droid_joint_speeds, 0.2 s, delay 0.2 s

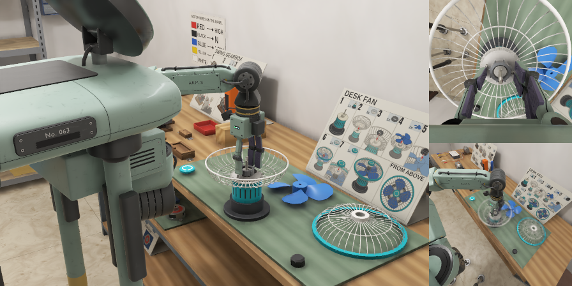R joints -76 111 69 122 -117 -95 32, 588 58 151, 1 2 -100, 99 11 1, 55. Torso joints 591. Base. Camera -253 -829 704, 59 72 -37, 77 -64 -2

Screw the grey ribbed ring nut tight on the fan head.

[-0.02, 0.04, 0.03, -0.03, -0.07, 0.04, -1.91, 0.54, -0.002, 0.000, 0.000, 0.00]
